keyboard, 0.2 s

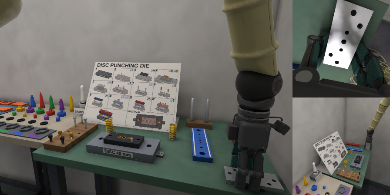R 244 296 393, 0 100 0, -28 0 -96, 56. Base. Camera 1114, 0 24 97, 100 0 0

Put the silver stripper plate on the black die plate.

> r13 w1 x10
